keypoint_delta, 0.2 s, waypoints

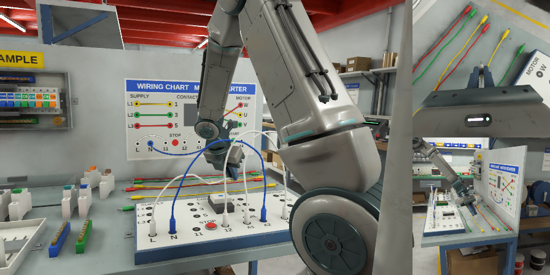R 89 235 780, 35 79 50, 82 -1 -57, 10. Base. Camera 292, 0 14 99, 100 -2 0

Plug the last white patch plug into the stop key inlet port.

R514471509483527458467527469 B500500500
